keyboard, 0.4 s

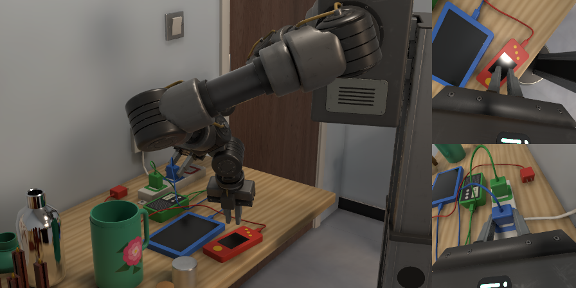R -131 758 1711, -50 56 -66, -80 0 60, 37. L 43 726 1340, 8 95 32, 97 1 -25, 14. Base. Camera 811, 0 36 93, 100 0 0

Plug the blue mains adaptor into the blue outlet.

R> d1 r4 x10
